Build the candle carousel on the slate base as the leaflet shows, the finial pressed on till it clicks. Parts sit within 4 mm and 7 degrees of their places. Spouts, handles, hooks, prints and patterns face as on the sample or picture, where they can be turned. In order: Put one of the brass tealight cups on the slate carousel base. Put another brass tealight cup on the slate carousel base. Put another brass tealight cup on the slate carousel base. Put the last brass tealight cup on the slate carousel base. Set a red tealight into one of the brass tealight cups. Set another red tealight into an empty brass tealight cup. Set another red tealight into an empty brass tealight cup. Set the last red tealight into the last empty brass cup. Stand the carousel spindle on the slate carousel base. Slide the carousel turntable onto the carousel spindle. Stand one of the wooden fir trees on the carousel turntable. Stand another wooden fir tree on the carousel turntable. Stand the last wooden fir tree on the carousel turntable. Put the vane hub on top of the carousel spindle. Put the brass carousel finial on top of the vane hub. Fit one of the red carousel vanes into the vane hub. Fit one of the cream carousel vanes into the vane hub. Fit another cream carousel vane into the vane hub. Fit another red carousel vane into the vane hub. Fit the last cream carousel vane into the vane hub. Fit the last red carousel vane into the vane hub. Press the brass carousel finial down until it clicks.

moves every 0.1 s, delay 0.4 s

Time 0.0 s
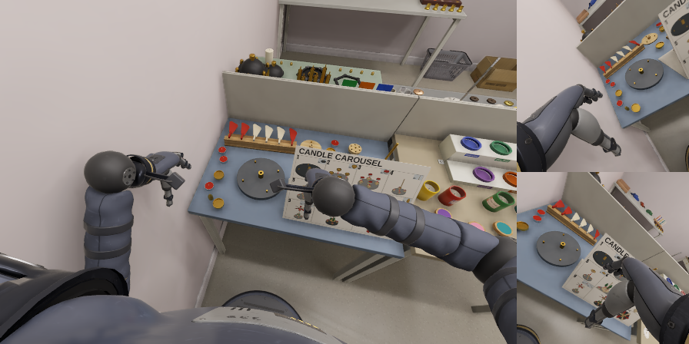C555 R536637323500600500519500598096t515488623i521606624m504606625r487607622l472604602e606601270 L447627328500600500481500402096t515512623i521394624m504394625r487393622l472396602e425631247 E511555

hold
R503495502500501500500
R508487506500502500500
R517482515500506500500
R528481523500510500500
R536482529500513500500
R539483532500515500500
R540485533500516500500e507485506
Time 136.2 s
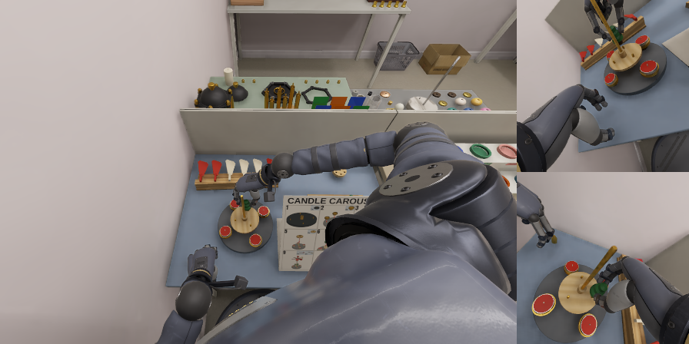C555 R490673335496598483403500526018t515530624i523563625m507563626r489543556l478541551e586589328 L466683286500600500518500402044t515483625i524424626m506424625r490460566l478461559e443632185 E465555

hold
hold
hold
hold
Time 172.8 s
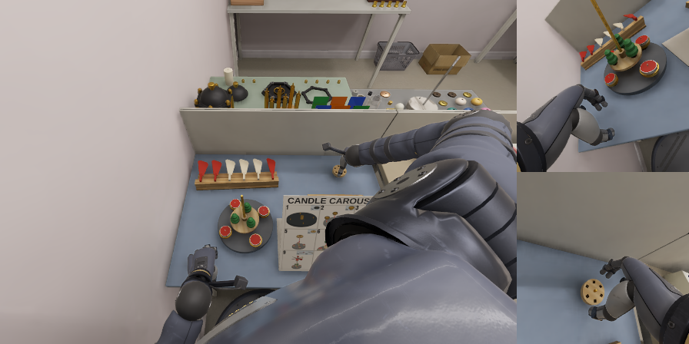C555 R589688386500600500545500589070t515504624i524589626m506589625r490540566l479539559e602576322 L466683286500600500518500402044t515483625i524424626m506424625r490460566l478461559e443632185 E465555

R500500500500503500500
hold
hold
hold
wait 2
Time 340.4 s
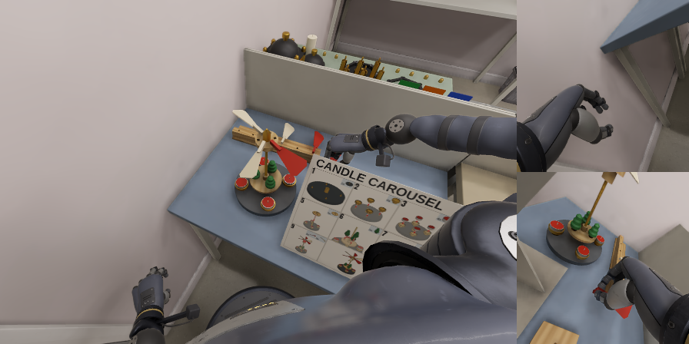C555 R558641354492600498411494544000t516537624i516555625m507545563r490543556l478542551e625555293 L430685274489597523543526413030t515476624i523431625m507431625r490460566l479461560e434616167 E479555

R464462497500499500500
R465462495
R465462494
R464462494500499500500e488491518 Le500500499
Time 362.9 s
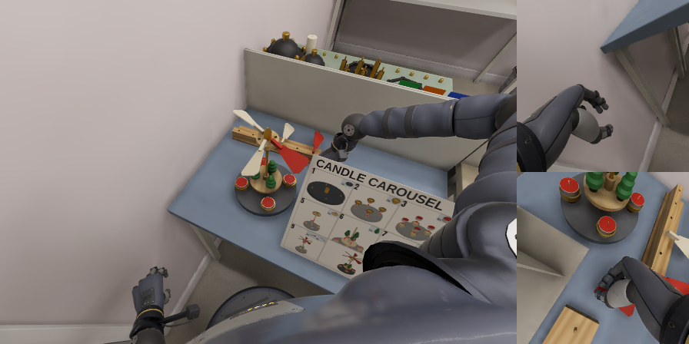C555 R560660348533587465418545535000t515538624i516557625m507544572r490540564l478539558e609558315 L430685274489597523543526413030t515476624i523431625m507431625r490460566l479461560e434617167 E479555

Rm500500497l500500498
R500496500m500500497r500501497l500500498
R500489500
R499480501501500501500m500500497r500501498l500501498
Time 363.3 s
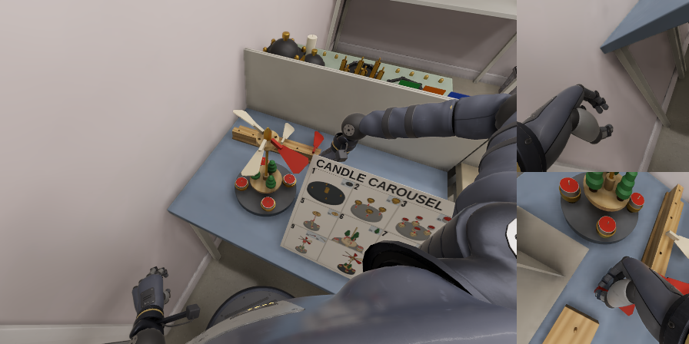C555 R560660348533587465418545535000t515538624i516557625m507544569r490540561l479540555e609558315 L430685274489597523543526413030t515476624i523431625m507431625r490460566l479461560e434617167 E479555

R497473502
R491467505502500503500
R483462509504500505500m500501499r500501499l500501499
R476459513505500507500
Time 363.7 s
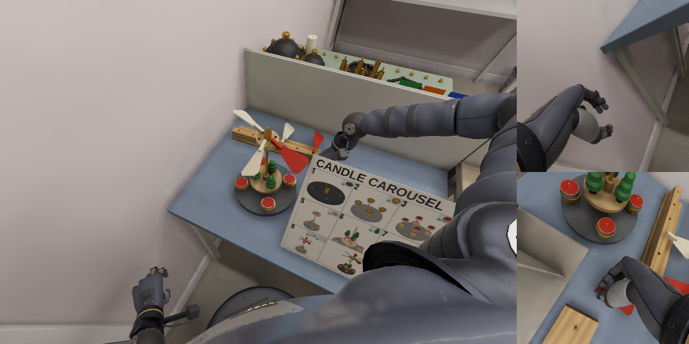C555 R560658348533587465418545535000t515538624i516557625m507544566r490541558l479540553e610558314 L430685274489597523543526413030t515476624i523431625m507431625r490460566l479461560e434617166 E479555

R472460516506500508500
R469461516506499508500r499502499e497490504
R468461514506499508500e495489505 Le501499501
R468461510506500508500
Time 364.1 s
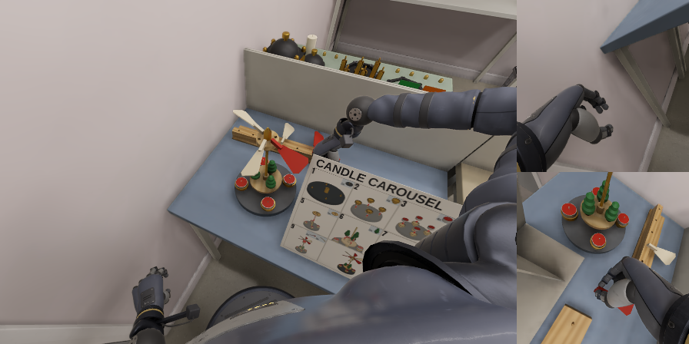C555 R554642351528591469416539537000t515538624i516557625m507545563r490541557l478542551e614554311 L430685274489597523543526413030t515476624i523431625m507431625r490460566l479461560e434617167 E479555

R468461505506500508500
R467460501506500508500
R467460497506500508500
R467461493506500508500
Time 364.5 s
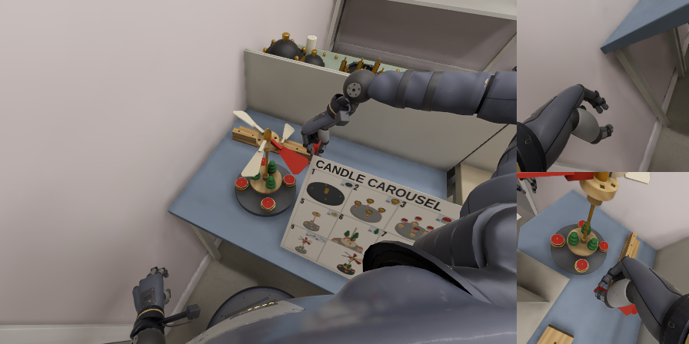C555 R541626358517596478412525540000t515538624i516557625m507545563r490543556l478542551e612550312 L430685274489597523543526413030t515476624i523431625m507431625r490460566l479461560e435617167 E479555

R467462489506499508500e498489501
R469465487506499508500
R470468487506500507500
R475476489504500506500
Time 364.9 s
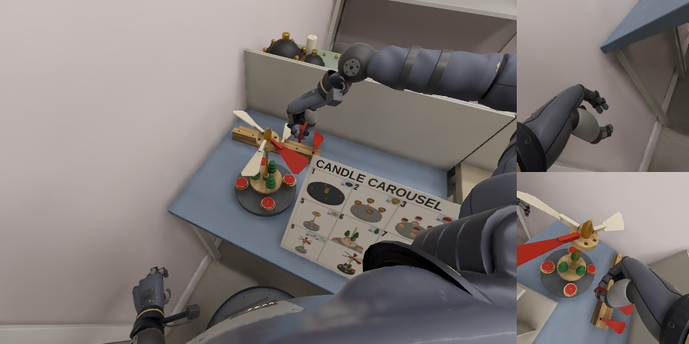C555 R528611359507599486410513541000t515538624i516557625m507545563r490543556l478542551e612548313 L430685274489597523543526413030t515476624i523431625m507431625r490460566l479461560e435617167 E479555

R481488492502500504500
R488497495501500502500
R495500498
hold
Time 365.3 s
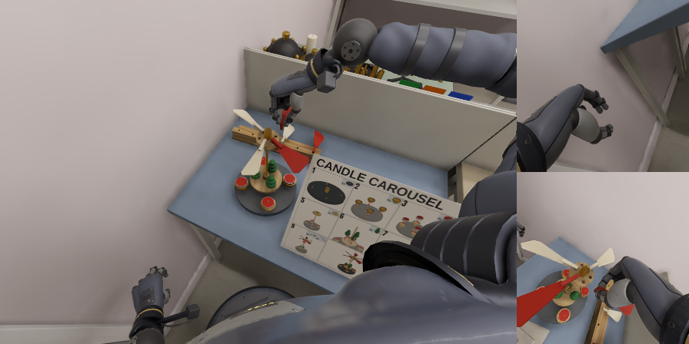C555 R513594353495600496409497541000t515538624i516557625m507545563r490543556l478542551e610543314 L430684274489597523543526413030t515476624i523431625m507431625r490460566l479461560e434616167 E479555

hold
hold
hold
hold
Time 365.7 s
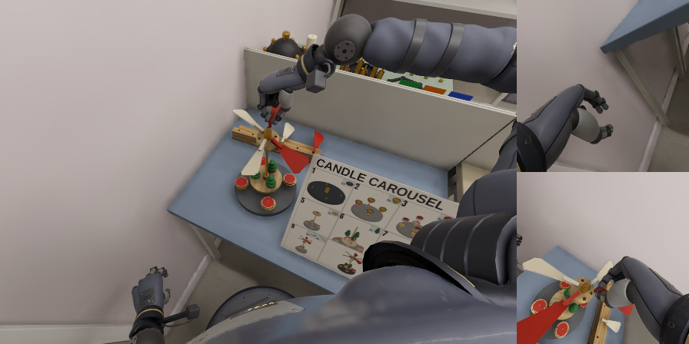C555 R509592352493600497409494541000t515538624i516557625m507545563r490543556l478542551e609542315 L430684274489597523543526413030t515476624i523431625m507431625r490460566l479461560e434616166 E479555

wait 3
R500502498503500499500
R500503496506500497500
R499504495507501497500
R499504496506501497500
R500504498
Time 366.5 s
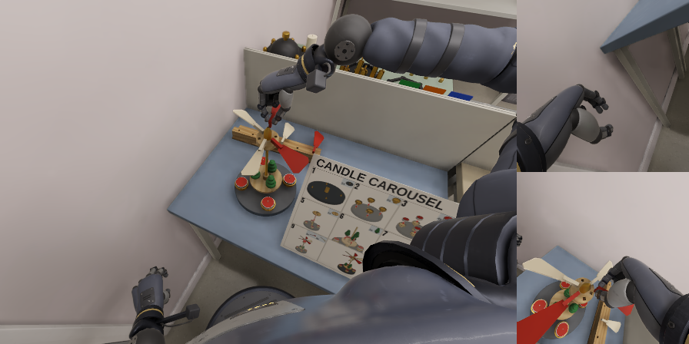C555 R509592352493600498409494541000t515538624i516557625m507545563r490543556l478542551e609542315 L430684274489597523543526413030t515476624i523431625m507431625r490460566l479461560e434616166 E479555

R500503499
R500503500
R500503500
R500504500
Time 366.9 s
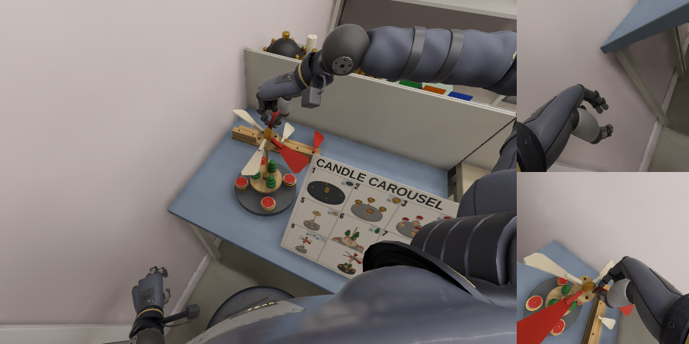C555 R509594350497600507409495541000t515538624i516557625m507545563r490543556l478542551e609542315 L430684274489597523543526413030t515476624i523431625m507431625r490460566l479461560e434616167 E479555

R500504500
R500505500
R500505501
R501504501
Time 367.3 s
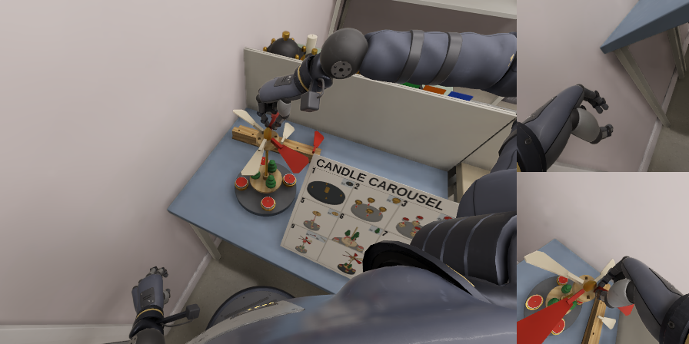C555 R509595350497600507409495541000t515538624i516557625m507545563r490543556l478542551e609543315 L430684274489597523543526413030t515476624i523431625m507431625r490460566l479461560e434616166 E479555

R501503500
hold
hold
R500502500t502509497i501493498
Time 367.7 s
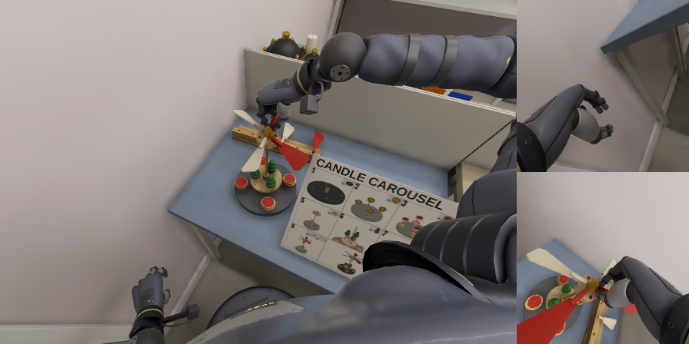C555 R509597351497600507409494541000t515538624i516557625m507545563r490543556l478542551e609543316 L430684274489597523543526413030t515476624i523431625m507431625r490460566l479461560e434616167 E479555

hold
hold
hold
hold
R500501500t503514495i503485494m500500501r500499501l501499501
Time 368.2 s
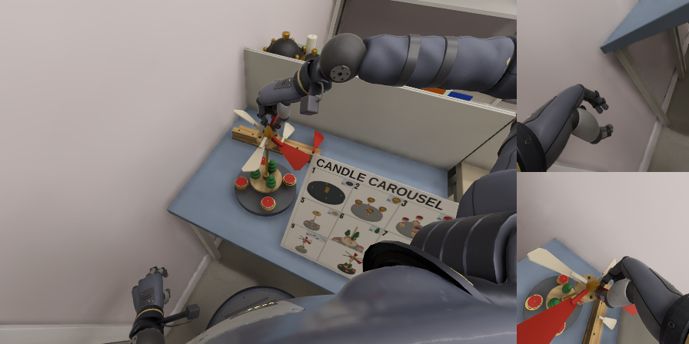C555 R509597351497600507409494541000t515539624i516557625m507545563r490543556l478542551e609543315 L430684274489597523543526413030t515476624i523431625m507431625r490460566l479461560e434616167 E479555

Rt504523490i505476489
R500500501498500500500t504526488i505474487
R501500501496500501500r500501500
R501500502492500503500m500500499r500501499l500501499
R501500503490500504500
R501500504489500505500
R501501503490500504500
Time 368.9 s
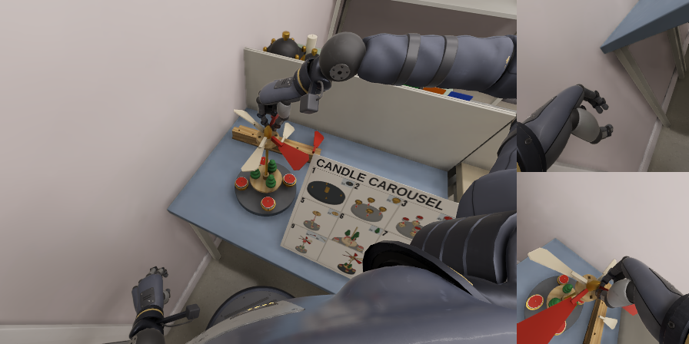C555 R509597351497600504409495541000t515540624i516557625m507545564r490542557l478541552e609543315 L430684274489597523543526413030t515476624i523431625m507431625r490460566l479461560e434616166 E479555

R501501502493500503500
R500502501495500502500
R500503500
R500504500
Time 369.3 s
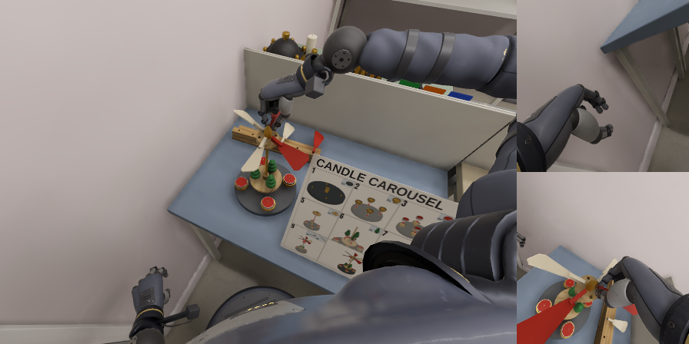C555 R509597351491599490409496542000t515540624i516557625m507545563r490543556l478542551e609544316 L430684274489597523543526413030t515476624i523431625m507431625r490460566l479461560e434616166 E479555

R500504500
R500504500
hold
hold
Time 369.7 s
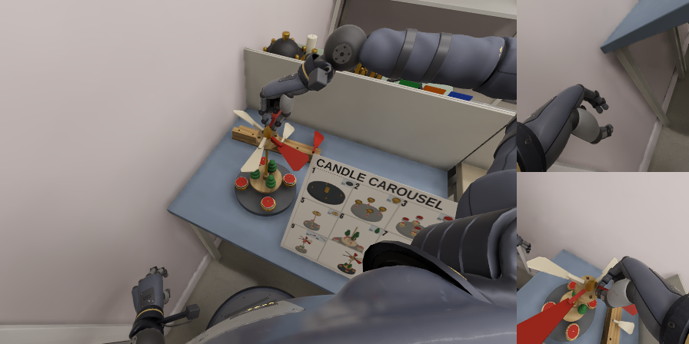C555 R509597351488598485409496542000t515540624i516557625m507545563r490543556l478542551e609545316 L430684274489597523543526413030t515476624i523431625m507431625r490460566l479461560e434616167 E479555

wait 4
R501503500
R501504500
R501505500499500499500e499498501
R501507500497500500500e499498501
R501509500497500500500
R501510500
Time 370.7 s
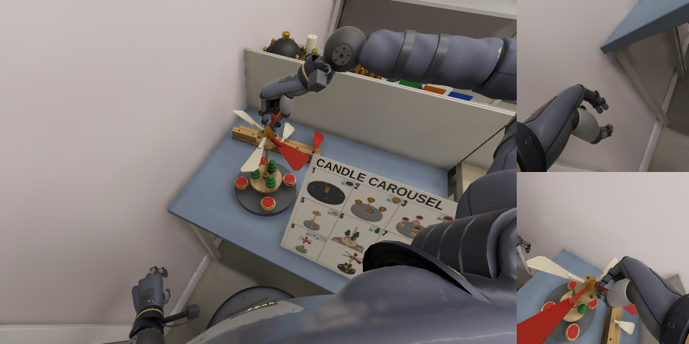C555 R509598352488598485409496542000t515540624i516557625m507545563r490543556l478542551e609545316 L430684274489597523543526413030t515476624i523431625m507431625r490460566l479461560e434616167 E479555

R501510500
R501512499
hold
R501512499498499499500
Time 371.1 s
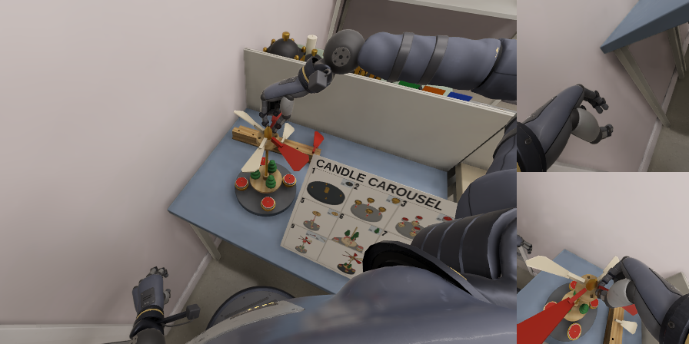C555 R509599352488598482409496542000t515540624i516557625m507545563r490543556l478542551e608545316 L430685274489597523543526413030t515476624i523431625m507431625r490460566l479461560e434617167 E479555

hold
hold
R501512498499500499500
hold
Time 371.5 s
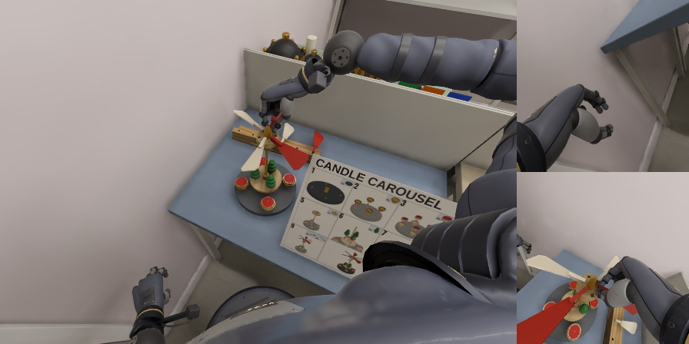C555 R509599352488598483409496542000t515541623i516557625m507545563r490543556l478542551e608546317 L430685274489597523543526413030t515476624i523431625m507431625r490460566l479461560e434617167 E479555

hold
hold
hold
R500507500t501513495i502486495
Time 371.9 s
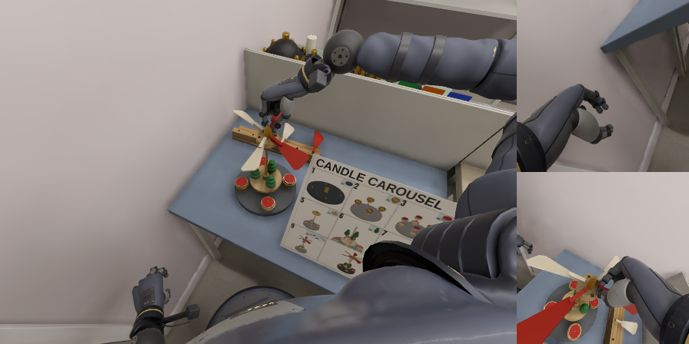C555 R509599352488598482409496542000t515541623i516558625m507545563r490543556l478542551e608546317 L430685274489597523543526413030t515476624i523431625m507431625r490460566l479461560e434617167 E479555

R500502500t500499500i500499500
R500501500t500499500i500501500
R500500500t500498500i500502500
R500496499
R500491499
R501487499
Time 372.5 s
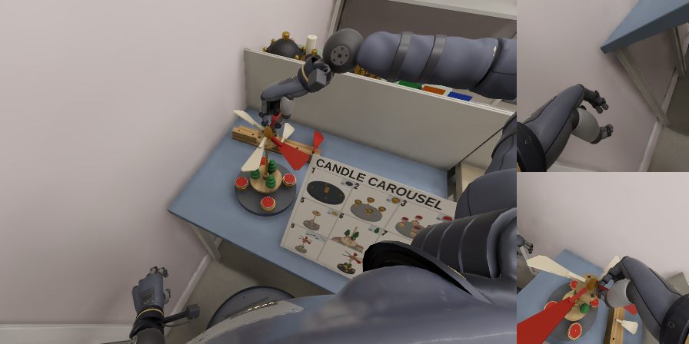C555 R509599352488597481409497542000t515540623i516558625m507545563r490543556l478542551e608545317 L430685274489597523543526413030t515476624i523431625m507431625r490460566l479461560e434617167 E479555

R501488499
R500493500t500497500m500500502r500499502l500499501
Rt500496501m500499507r500498506l501498505
Rt500496501m499499505r500499504l500499503
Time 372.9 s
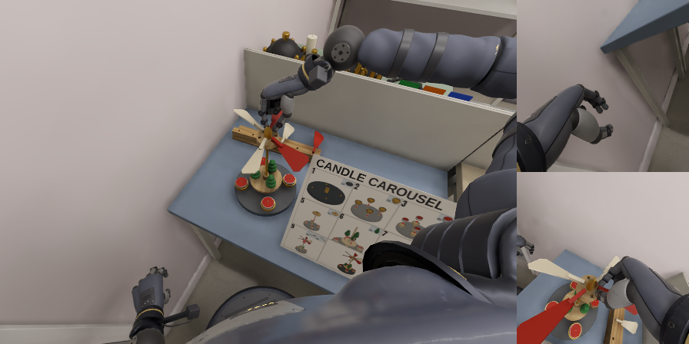C555 R509597352488597481409498542000t515538623i516560625m507545563r490543556l478542551e608545316 L430685274489597523543526413030t515476624i523431625m507431625r490460566l479461560e434616166 E479555

R500500500m499498505r500497504l501499505
Rt500504500i500496500m499500506r500499506l501499505
Ri500495500
Rt500505500i500495500m500501503
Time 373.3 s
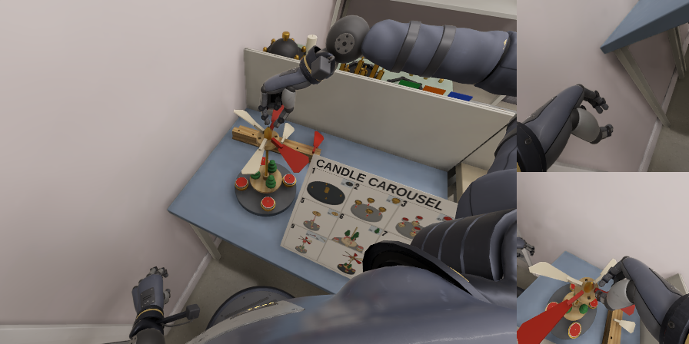C555 R510594351488597481409498542001t515536624i516560625m507544566r490542558l478541553e608544316 L430685274489597523543526413030t515476624i523431625m507431625r490460566l479461560e434616167 E479555

Rt500504500i500495500
Rt500504500i501495500
Rt500501499i500497499
Rt501507498i502492497m500500499r500500499l500500499
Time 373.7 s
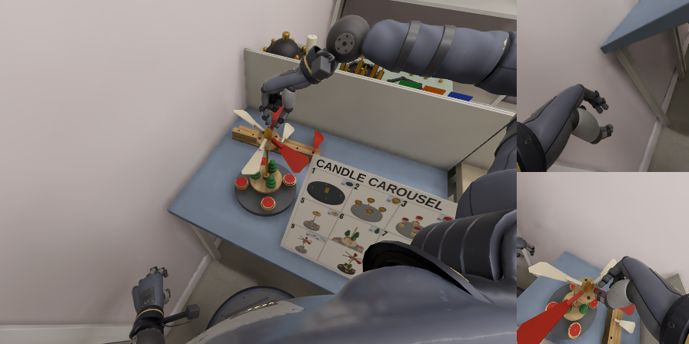C555 R510594351488597481409498542000t515538624i516557626m506544574r490540566l479539559e608544316 L430685274489597523543526413030t515476624i523431625m507431625r490460566l479461560e434617167 E479555

Rt501513496i502487495m500500497r500500497l500500497
Rt500506499i500498499
Rt501504499i500501500m500500497r500500497
Rt501504499i500503501m501500500r500501500l501500500
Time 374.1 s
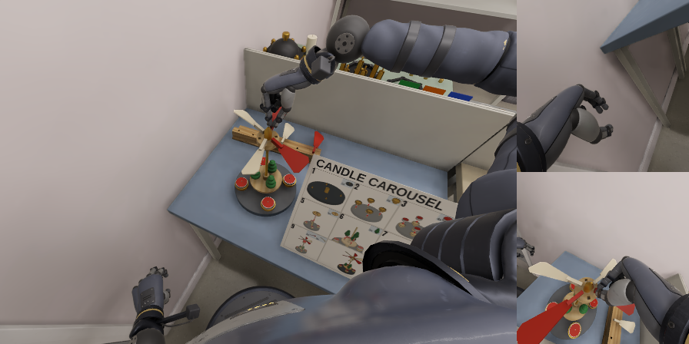C555 R510594351488597481409498542000t515540624i516553626m506544574r490540566l479539559e608544316 L430685274489597523543526413030t515476624i523431625m507431625r490460566l479461560e434617167 E479555

Rt501504499m500500502r500500501l500500502
Ri500501500m500500503r500500502
Rt501507498i501497499m500500501r500500501l500500501
Rt500506498m500500499r500500499l500500499
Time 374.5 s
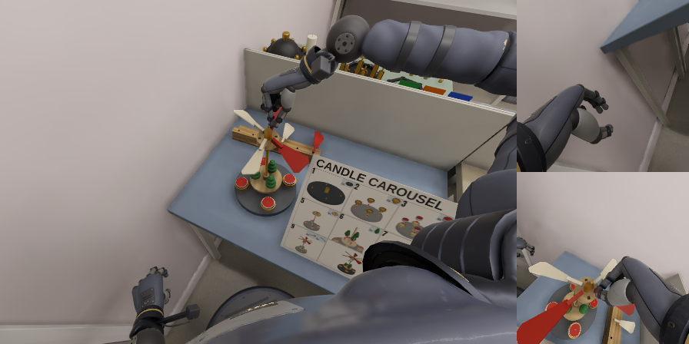C555 R510594351488597481409498542000t514539625i517550625m506544570r490540563l479539557e608544316 L430685274489597523543526413030t515476624i523431625m507431625r490460566l479461560e434617167 E479555

Rt500503499i500501500m500500499r500500499l501500500
Rm500500501r500500501
hold
Rl500500501
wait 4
